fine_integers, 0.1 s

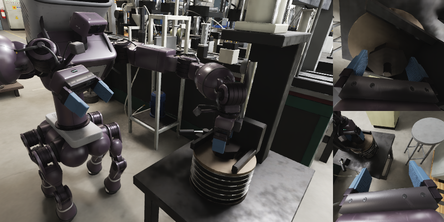R 721 -186 358, 74 34 -58, 42 -91 0, 93. L 924 161 187, 1 0 -100, -25 97 0, 94. Camera 1183 -415 573, -61 66 -43, 72 70 6
72115,-18571,35784,-25694,-5635,-13309,9260,92419,16107,18660,-3971,31102,8,9400

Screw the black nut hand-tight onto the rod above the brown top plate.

72143,-18557,35752,-25698,-5632,-13303,9260,92419,16108,19760,-3900,31109,54,9400
